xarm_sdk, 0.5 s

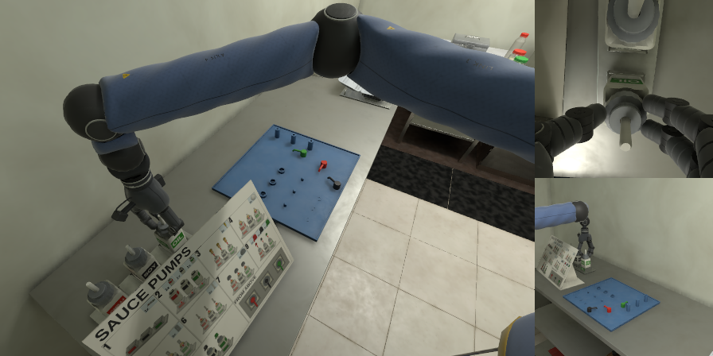R 904 -8 140, 0 -1 -100, 100 2 0, 37, tips 0 -30 176, 15 29 178, -15 30 178. Base. Camera 479 161 729, 35 -58 -74, -85 -52 1
arm.set_servo_cartesian([903.7, -8.3, 139.6, -179.8, 0.5, 91.2])
arm.set_gripper_position(208)
arm.move_thumb(0.0, -30.3, 176.1)
arm.move_index(15.2, 28.9, 177.6)
arm.move_middle(-15.2, 29.9, 178.1)
base.move(0.0, 0.0, 0.0)

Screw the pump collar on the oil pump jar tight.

arm.set_servo_cartesian([902.8, -9.5, 138.1, -179.7, 0.3, 84.4])
arm.set_gripper_position(127)
arm.move_thumb(0.0, -20.7, 173.3)
arm.move_index(15.2, 21.6, 176.0)
arm.move_middle(-15.2, 19.5, 175.4)
